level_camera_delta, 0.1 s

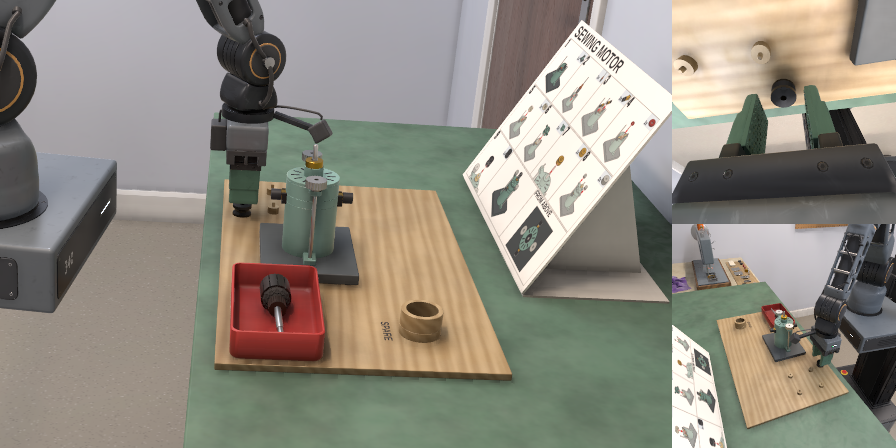R -79 561 1434, 0 100 0, 9 0 -100, 39. Base. Camera 1409, 3 39 92, 100 -8 0

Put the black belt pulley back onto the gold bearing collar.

R500519500500500500500 B500500500
